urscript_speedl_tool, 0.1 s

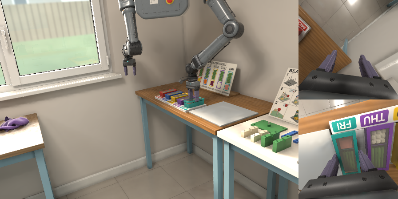R 256 537 1625, 1 100 -9, -46 9 89, 58. L -192 406 2031, 0 100 0, -92 0 39, 66. Base. Camera 1400, -3 30 95, 100 9 0

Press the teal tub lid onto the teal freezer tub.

speedl(in_tool([0.007, 0.000, 0.013, 0.01, -0.09, 0.01]), a=5) # right
rq_move(126) # right
speedl(in_tool([0.000, 0.000, 0.000, 0.00, 0.00, 0.00]), a=5) # left
rq_move(75) # left
set_base([0.000, 0.000, 0.00])
